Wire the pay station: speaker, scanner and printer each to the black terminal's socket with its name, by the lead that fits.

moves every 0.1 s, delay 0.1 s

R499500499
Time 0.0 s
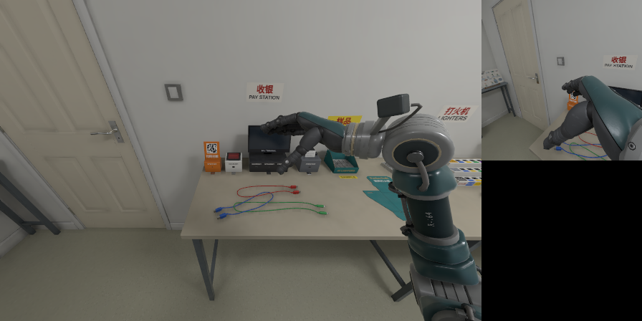C533 R521543334421560509480459589096t515488623i521606624m504606625r487607622l472604602e600595282 E503533

Rm500498500
R499499499i498500500m500481499r500489501l500498501
Ri496500500m500456485r500458494l502476507
Ri495500500m502445462r502437467l506446496
Rm502460456r503450448l507439468
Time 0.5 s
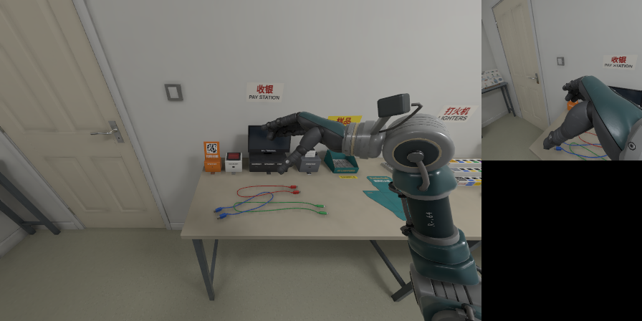C533 R521543334420560509480459589086t515488623i518605624m504572617r487576620l473589608e600595282 E503533

Ri498500500l505462455
Rl501489465
Rm500499494l500500486
Ri500499500m500500495r500501495l500501494
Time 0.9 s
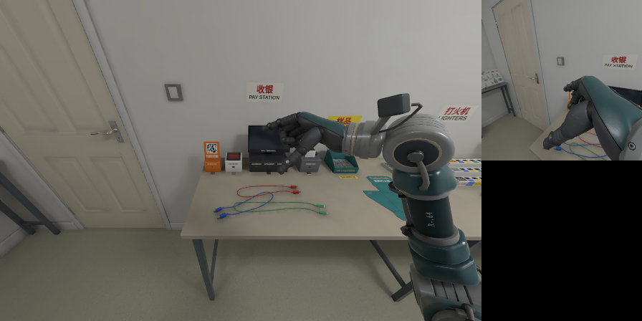C533 R521543334421560509480459589072t515488623i515605624m506543579r490540571l478538564e600595282 E503533

R498501499t500506501i500494501
R497502500t500511501i500489501
R497502500t500512501i500486501r500500499
Rt500513500i500486500
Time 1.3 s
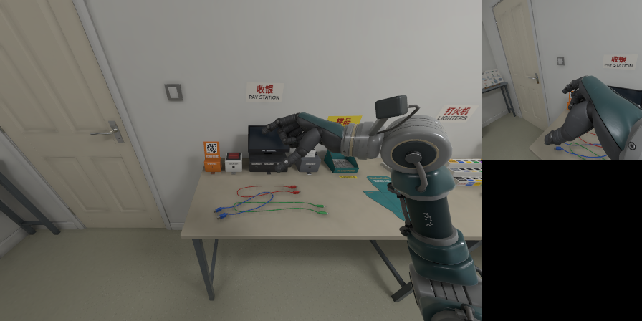C533 R520543334421560509480459589059t515496624i516596625m506544574r490541566l478539560e599595282 E503533

Rt500512500i500487500
Rt500513500i500487500
Rt500513500i500488500
Rt500511500i500488500
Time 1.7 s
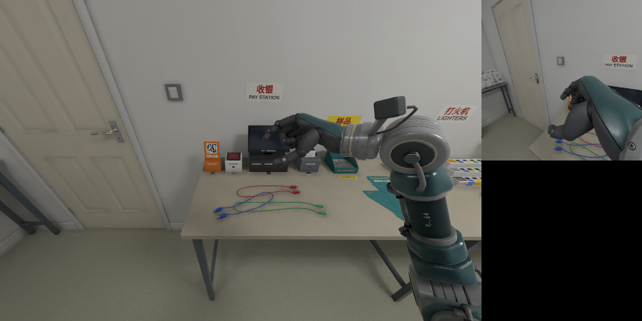C533 R520544334421560509480459589035t515511624i516579625m506544574r490540566l478539560e599595282 E503533

Rt500509500i500490500
R497500498t500509500i500496500
Rt500499500
R498499498t501514497i502483496m500500499r500500498l500501498
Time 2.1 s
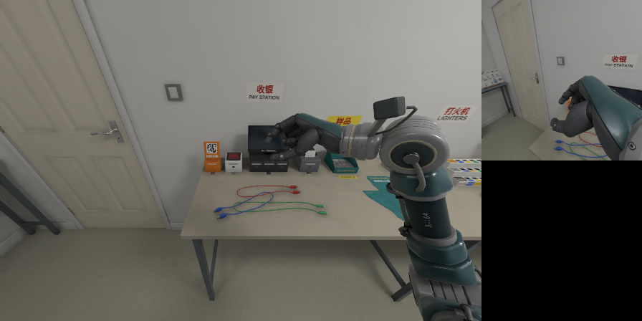C533 R520544334421560509480459589018t515523624i516569625m506543574r490540566l478539560e599595282 E503533

Rt500502500i499498500m501500500r499500500l501500500
Rt500509498i500494498r500500499l501500500
Rt499497501i498507502m500500501r500500501l500500501
R498496499e500497499
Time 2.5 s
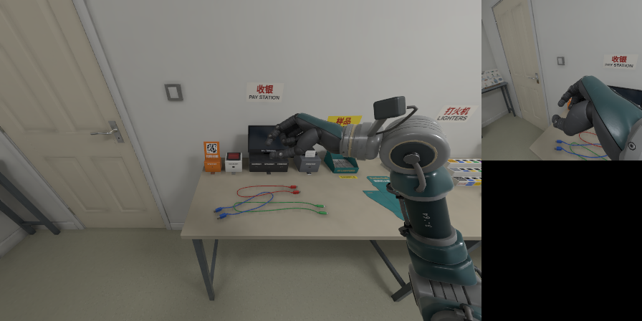C533 R520543334420560509480459589008t515530623i516562624m507543574r490540566l479539559e599595282 E503533

R498489499t500497501e500491499
R498483499e500484499
R499478499e501479500
R499474499e501476502
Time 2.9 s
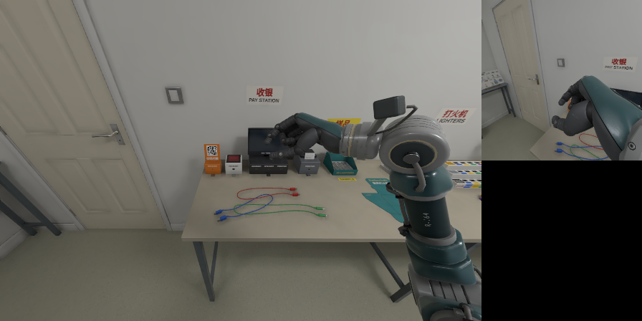C533 R520543334421560509480459589013t515527624i515566626m506543574r490540566l478539560e599596282 E503533

R499476499e500478501
R498477499e500479500
R498478498e500480499
R498478498e501480499
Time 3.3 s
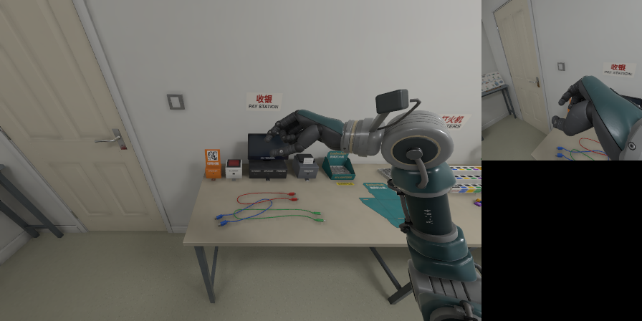C533 R520542334421560509480459589013t515527624i515566626m506543574r490540566l478539560e599595283 E503533

R499481499e501482498
R499481499e501482498
R499480499e500481498
R498479499e500480498
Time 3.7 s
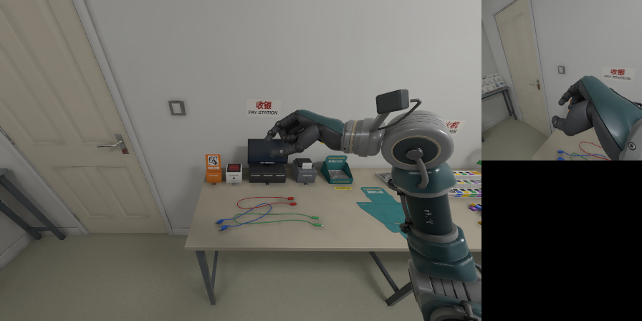C533 R520542334420560509480459589013t515527624i515566626m506543574r490540566l478539560e599595283 E503533

R498477499e500478499
R498477498e501478499
R499479498e501480498
R499484499e501484496
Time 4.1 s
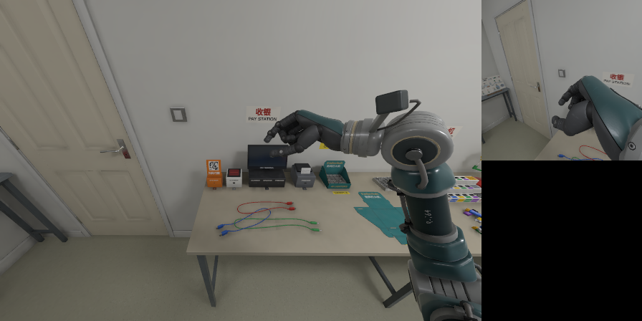C533 R520542334421560509480459589013t515527624i515566626m506543574r490540566l478539560e599595283 E503533

R499491499e500491496
Re500497497
hold
hold
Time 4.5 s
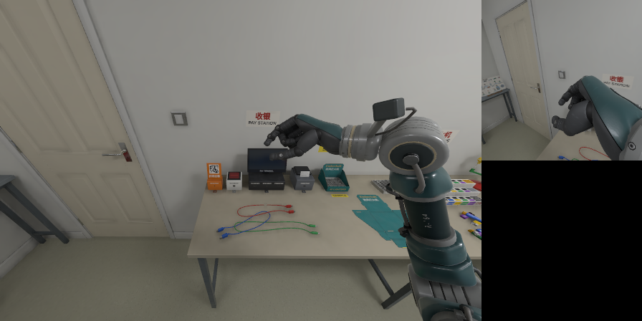C533 R520544334421560509480459589013t515527624i515566626m506543574r490540566l478539560e599595282 E503533

hold
B505501507
B514503520
B525507535
R496501504 B534510549
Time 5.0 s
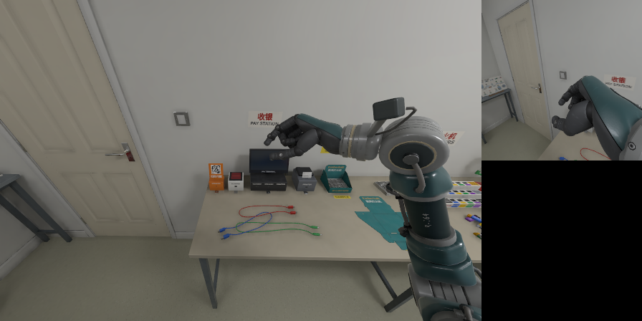C533 R520543334421560510480459589013t515527624i515566626m506543574r490540566l478539560e599595284 E503533

B542512559
B546513565
B547514566
B545514565
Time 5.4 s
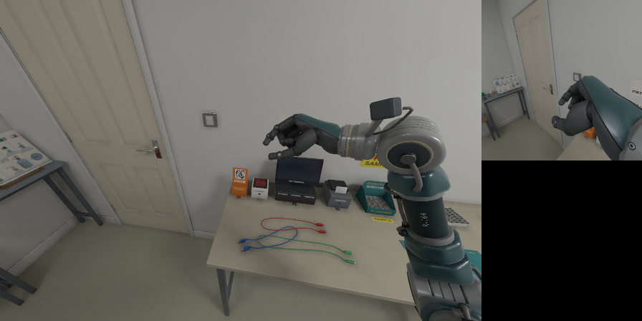C533 R519544334421560509480459589013t515527624i515566626m506544574r490540566l478539560e598595282 E503533

B541512559
B534510550
B526507538
B516505524
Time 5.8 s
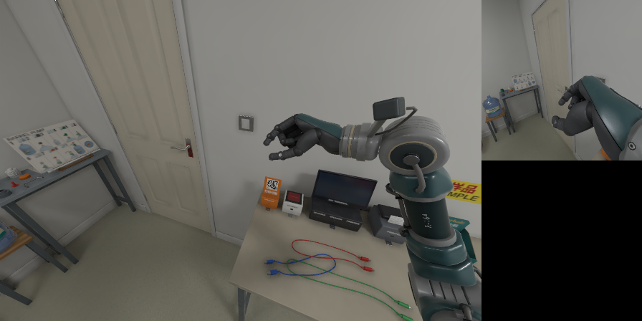C533 R520544333421560509480460589013t515527624i515566626m506544574r490540566l478539560e599595281 E503533

hold
hold
hold
hold
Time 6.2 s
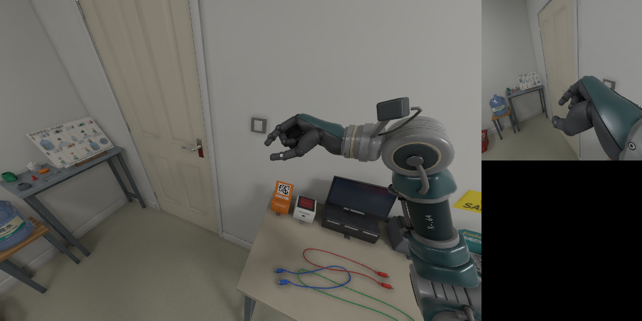C533 R520544333421560509480459589013t515527624i515566626m506544574r490540566l478539560e600595281 E503533

hold
hold
hold
hold
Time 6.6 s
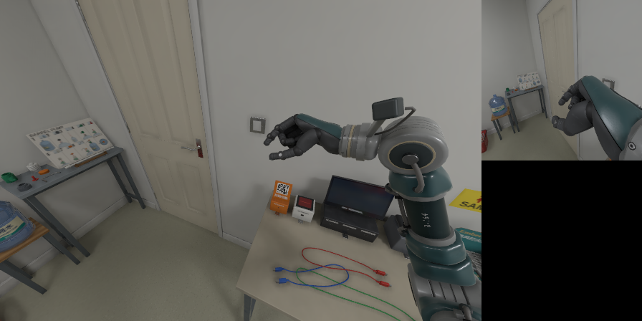C533 R520544334421560509480459589013t515527624i515566626m506544574r490540566l478539560e599595282 E503533

hold
hold
hold
E490506
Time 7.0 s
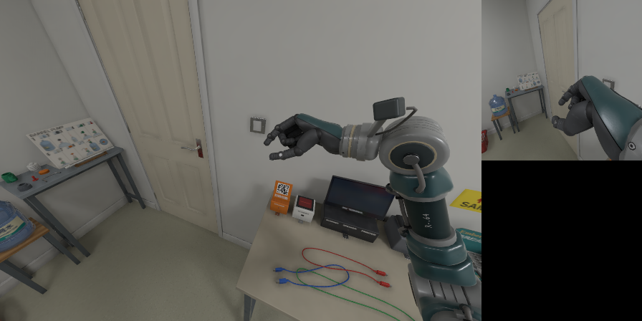C533 R520544334421560509480459589013t515527624i515566626m506544574r490540566l478539560e599595282 E503533

E465521
E432540
E407555
E400559
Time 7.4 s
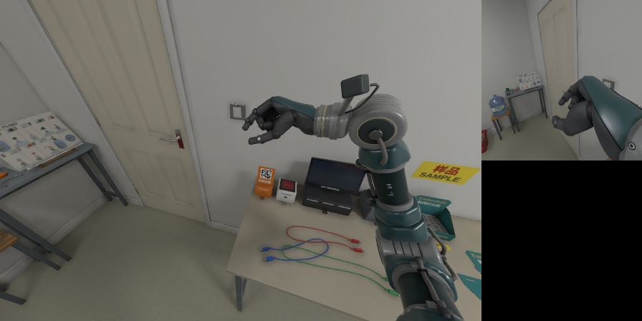C539 R503542336420560496465459585013t515527624i515566626m506544574r490540566l478539560e589593298 E494539

E415551
E445532
hold
hold
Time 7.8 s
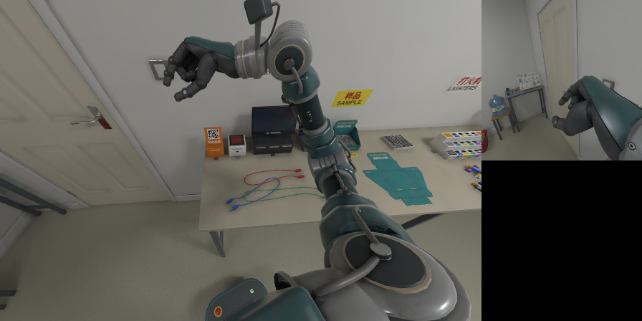C550 R468538333426560470439459568013t515527624i515566626m506544574r490540566l478539560e562590326 E474550

hold
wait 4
R499500497499500500500
R499502495497499500500e504502498
R498504493494497501500e508502496
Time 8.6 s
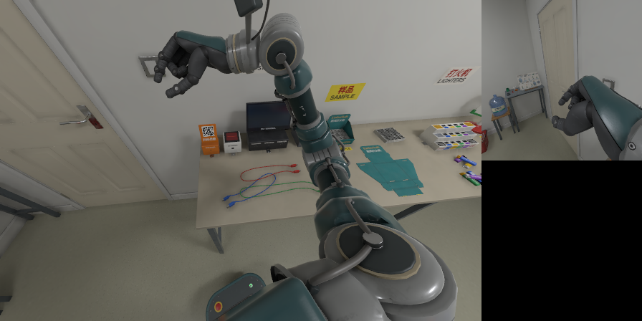C551 R466538333426560468438460567013t515527624i515566626m506544574r490540566l478539560e560590327 E473551

R498506490490496502500e512504494
R498508487486495502500e515503493
R499510485482495502500e518503492
R500510484478495503500e520503490
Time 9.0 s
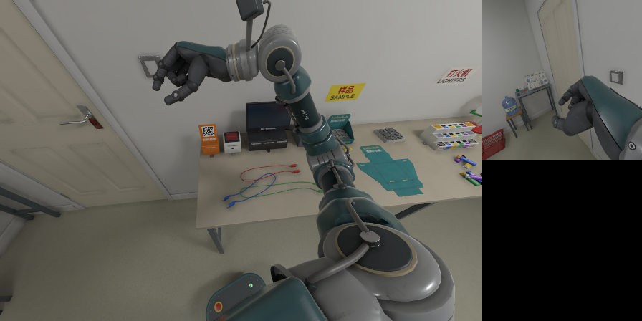C551 R465541329427553456435468569013t515527624i515566626m506544574r490540566l478539560e564591325 E473551

R500510484473494503500e523503488
R501510485468494503500e526501486
R502510487464495503500e527499485
R504509490459496502500e529498483
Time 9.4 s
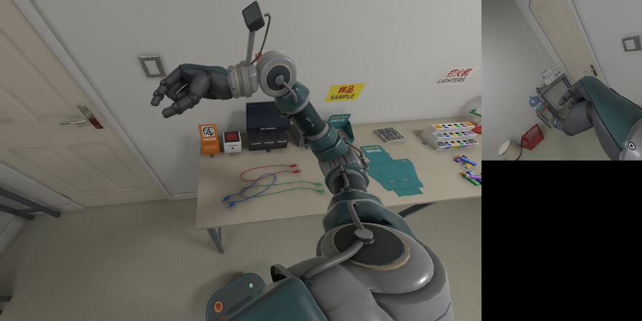C551 R466544322430528434430493571013t515527624i515566626m506544574r490540566l478539560e574591321 E473551

R505509496455498502500e530495482
R505511504451501501500e531492481
R506515512446504500500e531490480
R507520521442507500500e530486480
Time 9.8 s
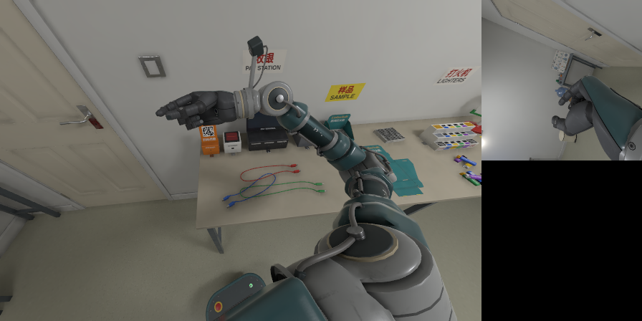C551 R468547321431479431428535560013t515527624i515566626m506544574r490540566l478539560e586589313 E473551

R509529530440510499500e530483480
R513540537438514497500e528479480
R519554542436518496500e527475480
R526569542435523495500
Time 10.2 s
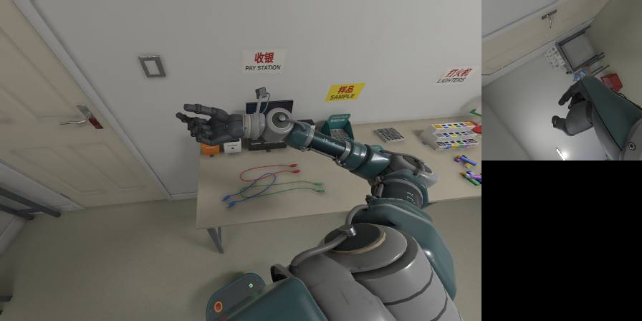C551 R472557335424438482435574520013t515527624i515566626m506544574r490540566l478539560e598582305 E473551

R535582538435528493500
R544588531436531493500
R549586522438534496500
R547577514439536501500
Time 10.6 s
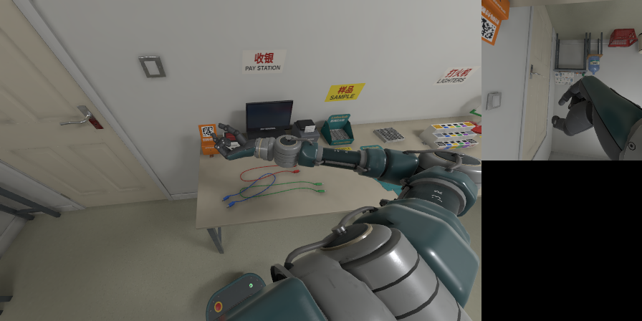C551 R487592355430468563439573470013t515527624i515566626m506544574r490540566l478539560e607570299 E473551

R538562508441536509500
R524547504444536516500
R511536501446536521500
R500528497448535525500
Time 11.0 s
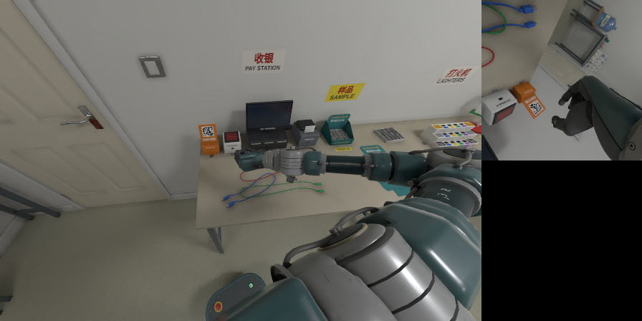C551 R505622361472535589413530461013t515527624i515566626m506544574r490540566l478539560e608568297 E473551

R494522493450534525500e494526499
R490518489452532524500e493525499
R487514486454529522500
R485509485457527521500
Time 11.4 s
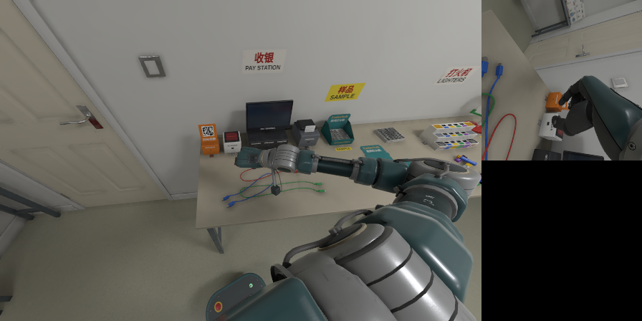C551 R504635358487584552402481507013t515527624i515566626m506544574r490540566l478539560e605578297 E473551

R483505484459525519500
R483502485462522517500
R484499487465519515500
R485497488469516513500
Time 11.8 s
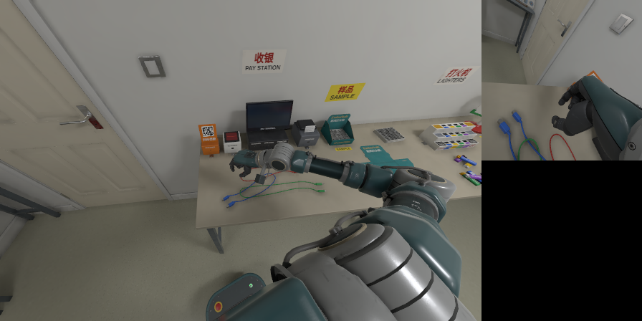C551 R497638350470595502421474556013t515527624i515566626m506544574r490540566l478539560e602586297 E473551

R486495489473513511500
R488495491477511509500
R491495493481509507500
R493496494485507506500
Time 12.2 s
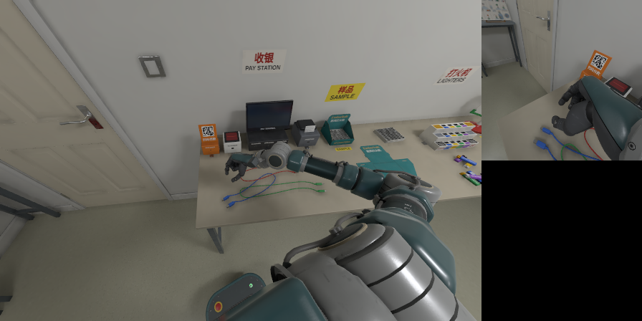C551 R491636345452583472438490578013t515527624i515566626m506544574r490540566l478539560e600591297 E473551

R495497495490504504500
R497498497495502502500
R498499498
hold
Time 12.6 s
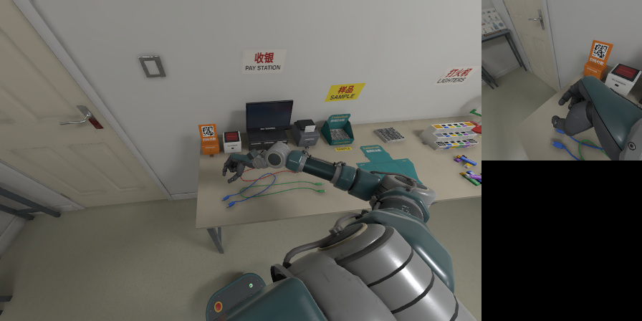C551 R489635343444574463444500583013t515527624i515566626m506544574r490540566l478539560e599592297 E473551

R499500498500500500500
hold
R500500498
R500504495
R500510492
R500521489
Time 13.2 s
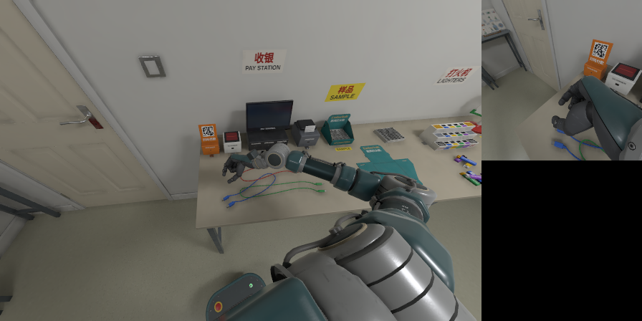C551 R489635343444574463445500583013t515527624i515566626m506544574r490540566l478539560e599593297 E473551

R500532490
R499543495
R499549502
R498546506
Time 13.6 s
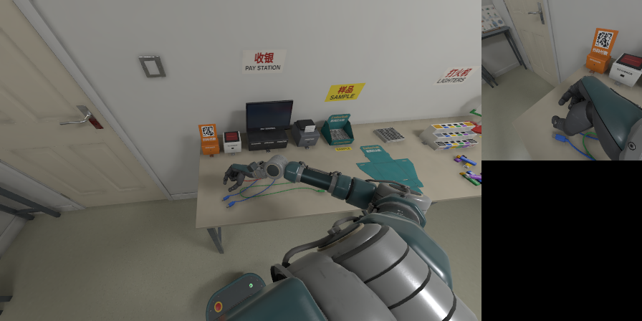C551 R489648340444574463445500583013t515527624i515566626m506544574r490540566l478539560e597598294 E473551

R498538506
R498525505
R499514502
R500506500
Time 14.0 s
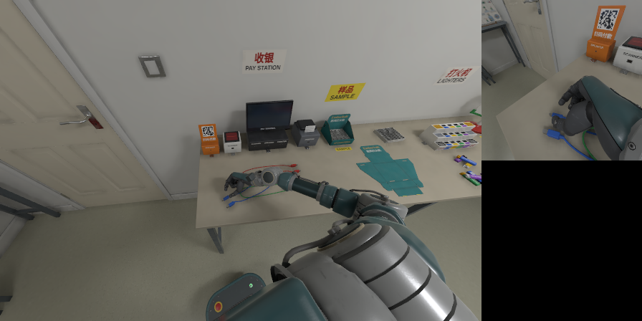C551 R488665343444574463445500583013t515527624i515566626m506544574r490540566l478539560e591607292 E473551

R500501499
hold
hold
hold
R499500499500499500500
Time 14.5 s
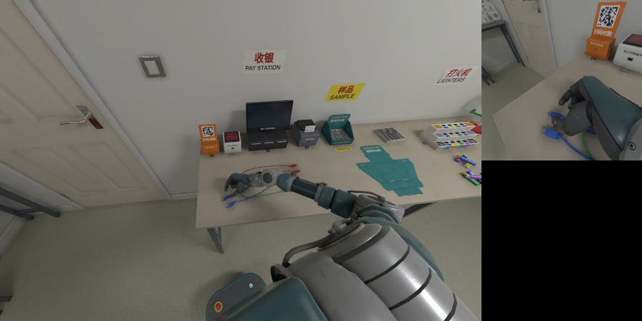C551 R489667343444574463445500583013t515527624i515566626m506544574r490540566l478539560e590608292 E473551

R496506499500498500500
R494513499500498500500
R493519499500497500500
R493521499500497500500
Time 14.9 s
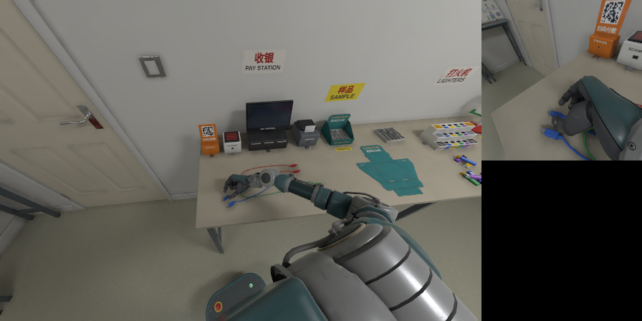C551 R487671343445574462443500582013t515527624i515566626m506544574r490540566l478539560e588610292 E473551

R496519498
R499516498
R500512498
R500512497
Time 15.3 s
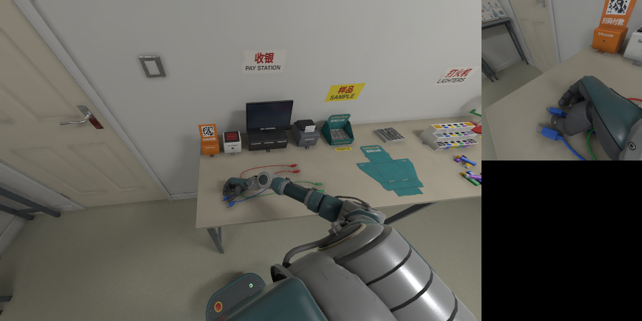C551 R485677344445574461441499581013t517526624i516564625m506543574r490540566l478539560e583615291 E473551

R500512497t497500500i499503500
Rt496501500i498504500
Rt495501500i498505500
Rt494501500i497506501
Rt496503499i499501500m500500499r500500499l501500499
